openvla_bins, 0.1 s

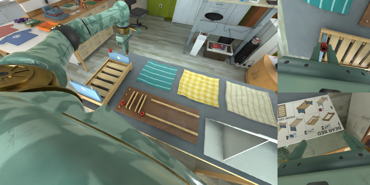R 605 72 143, 10 79 60, 93 14 -34, 110. L -84 -272 651, 0 56 83, -40 76 -51, 20. Base. Head 37 56. Camera 544, 0 -56 -83

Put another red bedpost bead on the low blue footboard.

128 128 128 128 128 128 255 127 129 129 128 128 128 1 128 128 128 128 128
